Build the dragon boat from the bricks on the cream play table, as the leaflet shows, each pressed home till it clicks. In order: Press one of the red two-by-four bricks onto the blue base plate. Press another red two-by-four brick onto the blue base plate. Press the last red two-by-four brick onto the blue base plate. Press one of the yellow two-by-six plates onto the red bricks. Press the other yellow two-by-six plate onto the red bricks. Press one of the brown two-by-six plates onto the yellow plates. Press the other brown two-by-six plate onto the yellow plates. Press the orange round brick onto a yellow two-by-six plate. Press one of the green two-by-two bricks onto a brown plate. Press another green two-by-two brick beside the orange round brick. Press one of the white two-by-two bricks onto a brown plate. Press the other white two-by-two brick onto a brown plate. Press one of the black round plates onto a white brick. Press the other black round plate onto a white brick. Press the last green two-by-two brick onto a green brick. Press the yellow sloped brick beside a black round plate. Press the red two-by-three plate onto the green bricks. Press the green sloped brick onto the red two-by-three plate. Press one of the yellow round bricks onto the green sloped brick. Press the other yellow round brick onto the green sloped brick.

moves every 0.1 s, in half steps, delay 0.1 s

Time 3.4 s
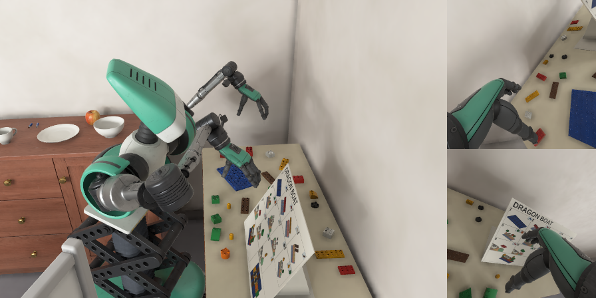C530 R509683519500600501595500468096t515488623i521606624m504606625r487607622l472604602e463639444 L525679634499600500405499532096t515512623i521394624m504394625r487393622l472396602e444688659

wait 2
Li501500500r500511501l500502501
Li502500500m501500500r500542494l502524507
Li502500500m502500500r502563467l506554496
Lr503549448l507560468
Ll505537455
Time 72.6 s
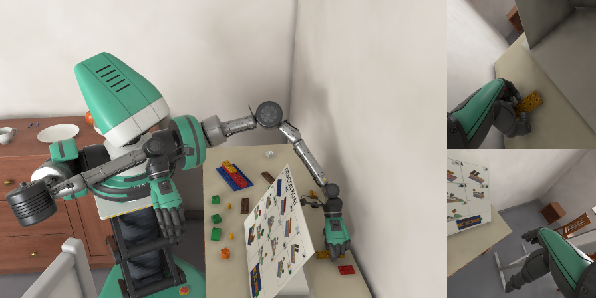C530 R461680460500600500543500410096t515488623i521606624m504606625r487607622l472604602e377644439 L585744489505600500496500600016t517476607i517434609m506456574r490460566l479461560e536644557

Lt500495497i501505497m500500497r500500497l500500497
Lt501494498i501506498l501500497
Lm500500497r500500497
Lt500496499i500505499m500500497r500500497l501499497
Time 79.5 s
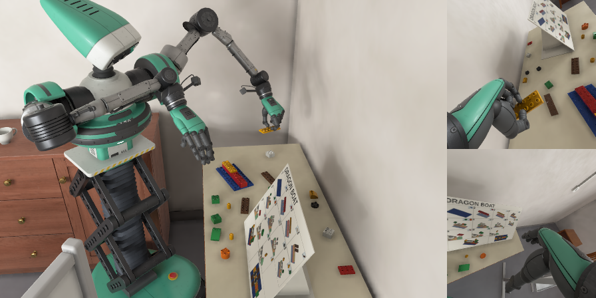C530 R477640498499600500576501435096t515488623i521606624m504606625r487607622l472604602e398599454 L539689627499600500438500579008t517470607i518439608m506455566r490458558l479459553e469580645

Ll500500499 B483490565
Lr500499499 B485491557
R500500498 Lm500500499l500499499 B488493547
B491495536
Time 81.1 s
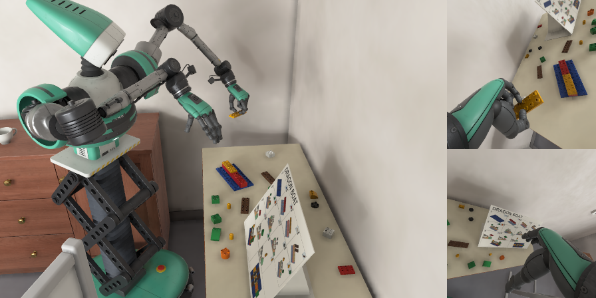C530 R479640519499600500588501452096t515488623i521606624m504606625r487607622l472604602e411599459 L512690659499600500423499563008t517470607i518439608m506455563r490457556l478458551e440580661

L520526468500484500500t501495497
L524532460500476500500
L526540450500470500500
L527544444502466498500
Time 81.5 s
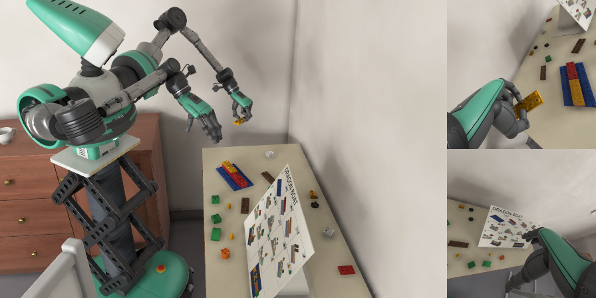C530 R479640519499600500588501452096t515488623i521606624m504606625r487607622l472604602e411599459 L516696651499600500414499552008t517470607i519439608m506455563r490457556l478458551e443583662

L523544440502464498500
L517544436500464498500
L511544434500464498500
L505542434500464500500
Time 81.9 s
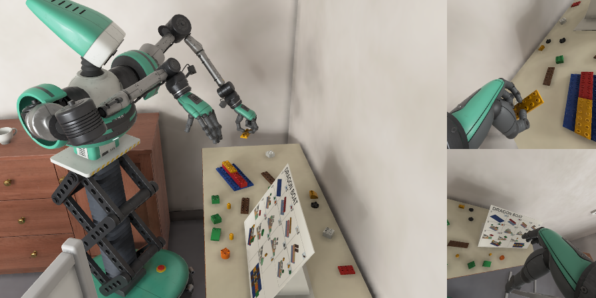C530 R479640519499600500588501452096t515488623i521606624m504606625r487607622l472604602e411599459 L521706638499600500404499527008t517470607i519439608m506455563r490457556l478458551e447591664

L497540432500464500500
L491540432502464498500
L483538432502466498500
L479536432500466498500
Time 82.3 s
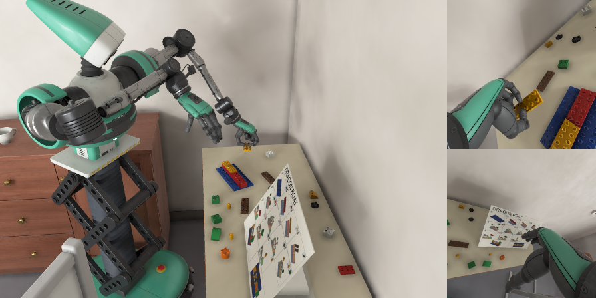C530 R479640519499600500588501452096t515488623i521606624m504606625r487607622l472604602e411599459 L520715623499600500400499500008t517470607i519439608m506455563r490457556l478458551e450608668

L475534434500464500500
L471534434502464500500
L471534438502466500500
L473534442500468500500
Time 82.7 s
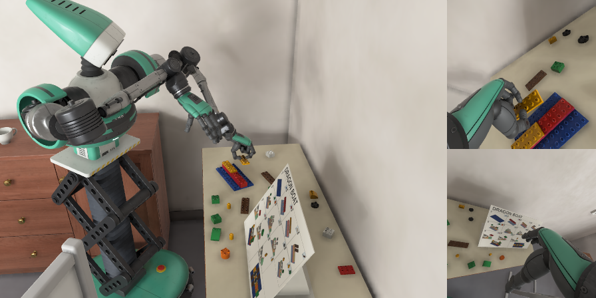C530 R479640519499600500588501452096t515488623i521606624m504606625r487607622l472604602e411599459 L514724606499600500405499470008t517470607i519439608m506455563r490457556l478458551e456632665

L480534452500474500500
L484532464502482500500
L490528480502490500500
L496524492
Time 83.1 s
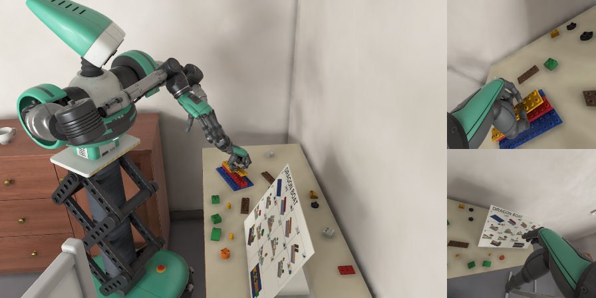C530 R479640519499600500588501452096t515488623i521606624m504606625r487607622l472604602e411599459 L510730599499600500410499457008t517470607i519439608m506455563r490457556l478458551e457644660

L498514500
L498504500
hold
hold
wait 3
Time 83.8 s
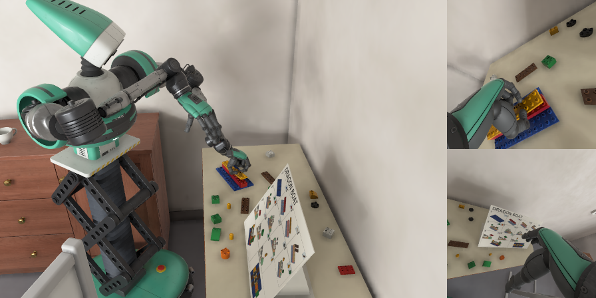C530 R479640519499600500588501452096t515488623i521606624m504606625r487607622l472604602e411599459 L510732598499600500410499456008t517470607i519439608m506455563r490457556l478458551e457647659

L500500502
hold
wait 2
L500504500506498502500
L500508498512498504500
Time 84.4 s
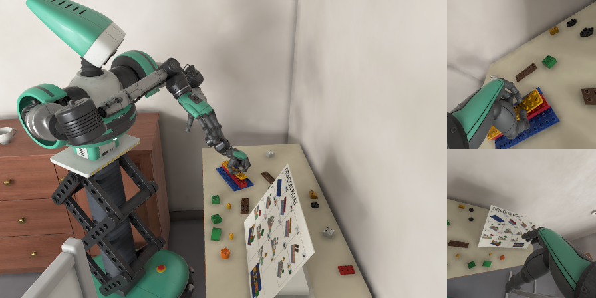C530 R479640519499600500588501452096t515488623i521606624m504606625r487607622l472604602e411599459 L510733599499600501410499456008t517470607i519439608m506455563r490457556l478458551e458648658

L498510498514498504500
L498510496514498504500
L500510498
L500508500504500502500
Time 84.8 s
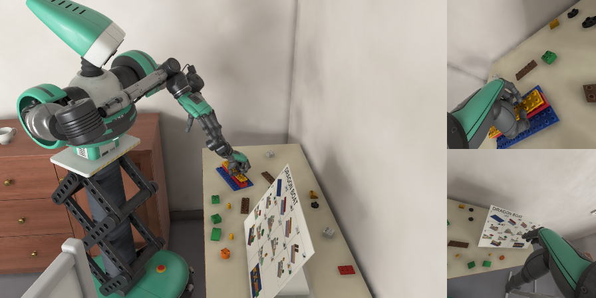C530 R479640519499600500588501452096t515488623i521606624m504606625r487607622l472604602e411599459 L510735598496599510411501455008t517470607i519439608m506455563r490457556l478458551e458652655

hold
L500502500500500500500
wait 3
L500508500
L500516500
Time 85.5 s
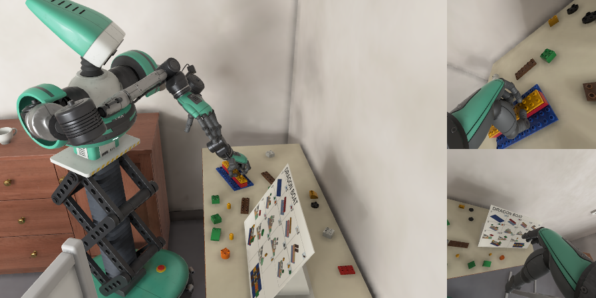C530 R479640519499600500588501452096t515488623i521606624m504606625r487607622l472604602e411599459 L510736598495599512411501455008t517470607i519439608m506455563r490457556l478458551e459653654

L498522500
L498526500
L500532502
L500536502
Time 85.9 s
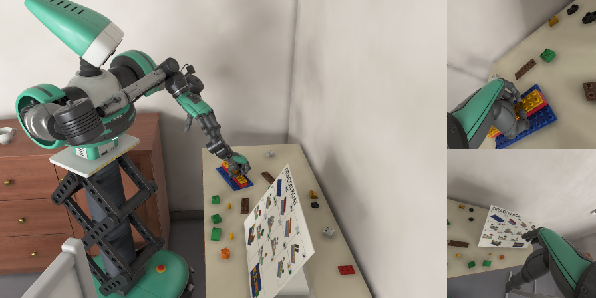C530 R478640519500600500588500452096t515488623i521606624m504606625r487607622l472604602e411599459 L510736598496599511411502455008t517470606i519438607m506455563r490457556l478458551e458654654

hold
hold
L500520502
L500512502
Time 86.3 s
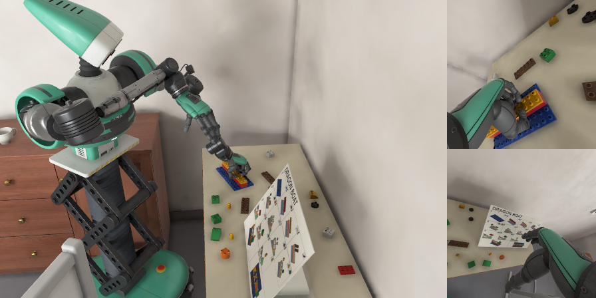C530 R478640519500600500588500452096t515488623i521606624m504606625r487607622l472604602e411599459 L510737598496599511411502455008t517470606i518438606m506455563r490457556l478458551e458655654

L500504500
L500498500
L500498500
hold
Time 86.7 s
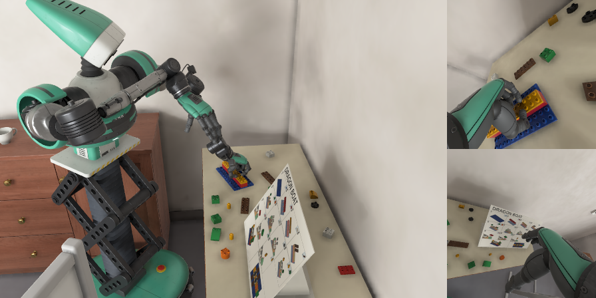C530 R479640519499600500588501452096t515488623i521606624m504606625r487607622l472604602e411599459 L510737598495599511411501455008t517470607i519439608m506455563r490457556l478458551e458654654

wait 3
L500498500t500497498i500504498
Lt500499500i500501500
Lt500501500i500499500
L500496500t500502500i500498500
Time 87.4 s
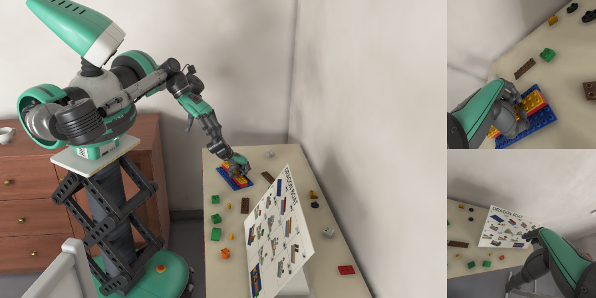C530 R479640519499600500588501452096t515488623i521606624m504606625r487607622l472604602e411599459 L510737598495599511411500455008t517470608i518439608m506455563r490457556l478458551e458654654

L500490500t500503500i500497500
L500484500t500506501i499494500m500501503r500502502l500501502
L500480500t499510499i498489499m500501507r500501503l500501503
L500480500t499508499i498490499m500502507r500502507l501503504
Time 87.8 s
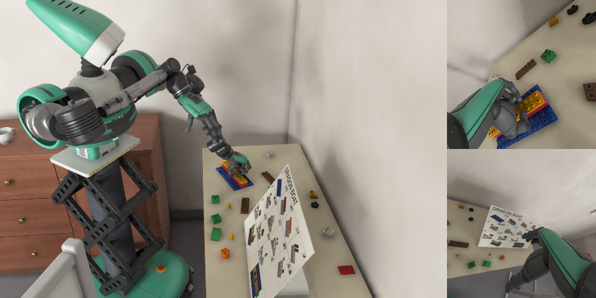C530 R479640519499600500588501452096t515488623i521606624m504606625r487607622l472604602e411599459 L510735598495599511411500455013t517474608i518435608m506456563r490457556l478459551e458653655

L498484500m500500506r500500504l501501505
L500490500m500500505r500500502
Lr500500502l500499503
Ll500500502
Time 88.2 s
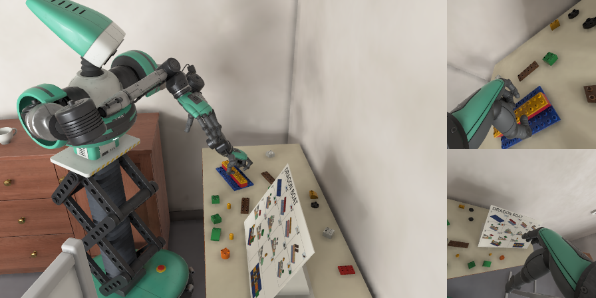C530 R479640519499600500588501452096t515488623i521606624m504606625r487607622l472604602e411599459 L510731598495599511411500455026t516482607i516425607m506457572r490458562l478461557e459651655

Lr500500502
Lr500500502
Ll501500501
Lr500501501
Lr500501501
L512500502
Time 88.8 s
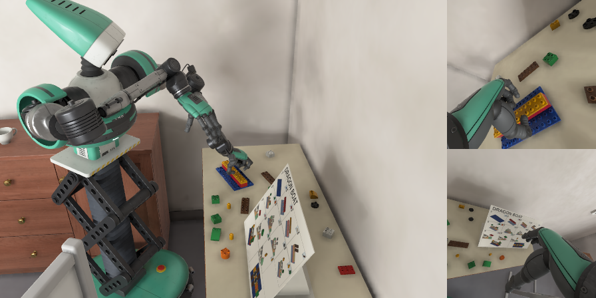C530 R479640519499600500588501452096t515488623i521606624m504606625r487607622l472604602e411599459 L510731598495599511411500455026t516482607i516425607m506457574r490460566l479461560e459651655

L528502506498500498500
L546506510496502498500
L560508511494504498500
L574508515492504498500
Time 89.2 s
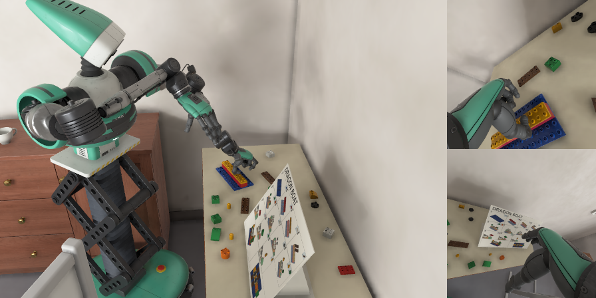C530 R479640519499600500588501452096t515488623i521606624m504606625r487607622l472604602e411599459 L518732600496599510410500456026t516482607i516425607m506457574r490460566l479461560e459651655

L582510517490504496500
L582510517490502496500
L574512515492502496500
L562512511494504496500
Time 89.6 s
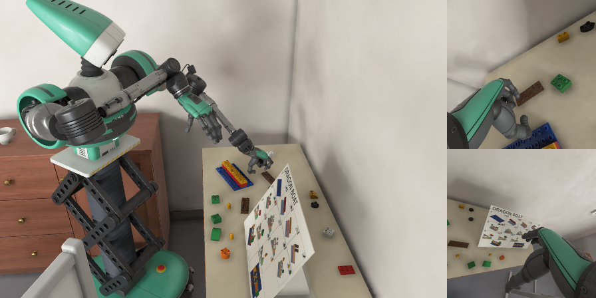C530 R479640519500600500588501452096t515488623i521606624m504606625r487607622l472604602e411599459 L535735603497600503409499458026t516482607i516425607m506457574r490460566l479461560e461653652

L548514512496502496500
L528514506
L510514502
L502510500
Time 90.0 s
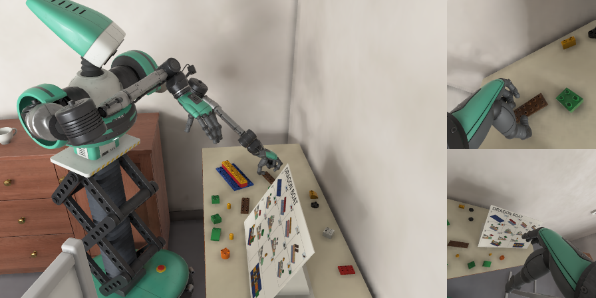C530 R479640519499600500588501452096t515488623i521606624m504606625r487607622l472604602e411599459 L544738605499600500409499459026t516482607i516425607m506457574r490460566l479461560e463656648

hold
hold
hold
hold
L500510498500502500500t501495500i501505501
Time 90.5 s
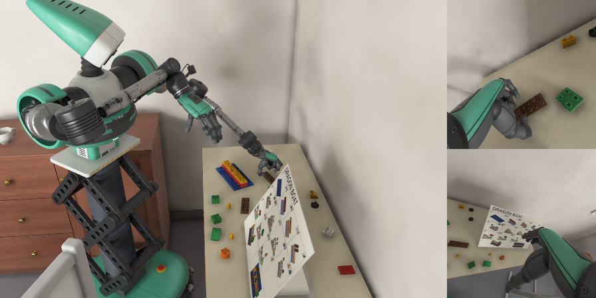C530 R479640519499600500588501452096t515488623i521606624m504606625r487607622l472604602e411599459 L544739605499600501409500459026t516482607i516425607m506457574r490460566l479461560e463656648

L500520496
L498522498i501505500
L500516500i500505500
L500508500i500505500
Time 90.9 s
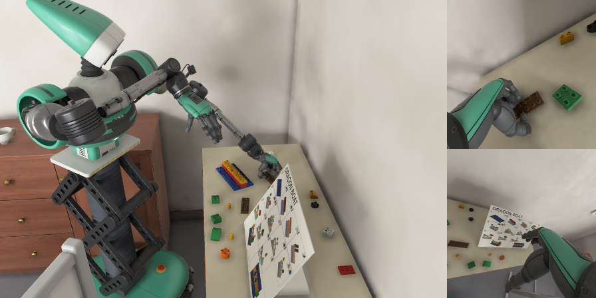C530 R479640519499600500588501452096t515488623i521606624m504606625r487607622l472604602e411599459 L544743605499600501409499460018t517477607i517431608m506457574r490460566l479461560e463659646

L500502500t500497500i500505500
Li501505500
Lt500500499i500501499
Lt500497499i500504498m500500499r500500499l500500499
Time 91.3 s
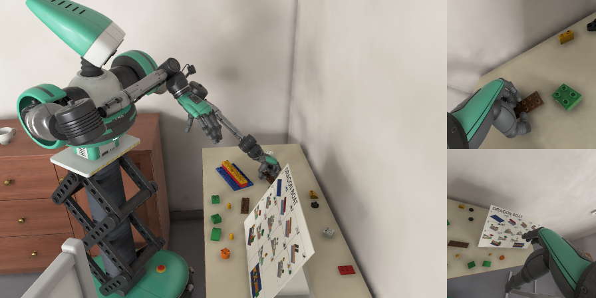C530 R479640519499600500588501452096t515488623i521606624m504606625r487607622l472604602e411599459 L544744605499600500409500460013t517475607i518436608m506457574r490460566l479461560e463659646

Lt501495499i501505498m500500497r500500497l500500497
Lt500499500i500502500m500500501r500500501l500501500
Lt500499500i500501500m500500501r500500501l500500501
Lt500497499i500503499m500499500r500499500l501500500
Lt501494498i501505498m500500497r500500497l501499497
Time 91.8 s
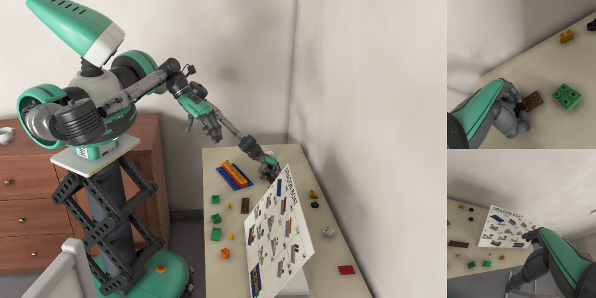C530 R479640519499600500588501452096t515488623i521606624m504606625r487607622l472604602e411599459 L544744605499600500408500460009t517472606i518439607m506457573r490460566l478461559e462659646

Lm500500497r500500497
Lt500498499i500503499m500500497r500500497l501500497
Lt500500499i500503499m500500497r500500497l500500498
Lm500500497l500500498
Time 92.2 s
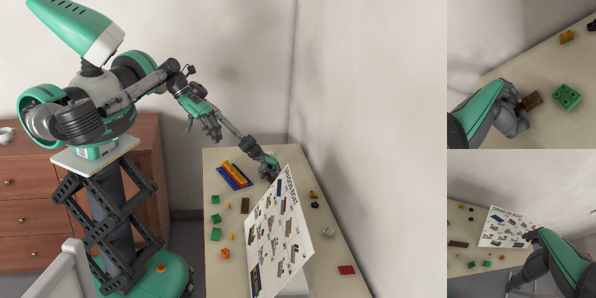C530 R479640519499600500588501452096t515488623i521606624m504606625r487607622l472604602e411599459 L544744605499600500408500460008t517470606i518438607m506457569r490460561l479460555e463659646

L498498500m500499498r500499498l500499499
L498484500500502500500t500499499l500499499
L498468500500506500500
L490456500498514500500
L480450500498522500500e496450542
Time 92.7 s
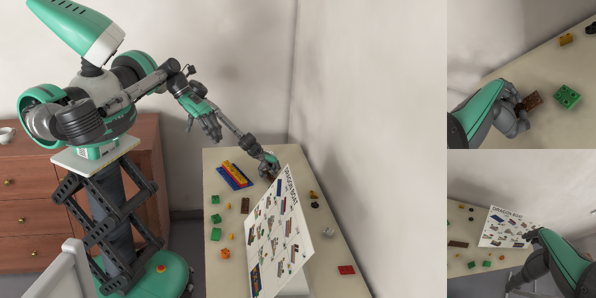C530 R479640519499600500588501452096t515488623i521606624m504606625r487607622l472604602e411599459 L544740605499600501408500462009t517471606i518439607m506456567r490459560l478459554e462657648

L466452500500530500500
L452458500500534502500t500498499i501503498m500500499r500499499
L440468501500536502500t500497499i501504498m500500498r500499498l500500499
L434476501500536500500i501505498m500500497l500499498
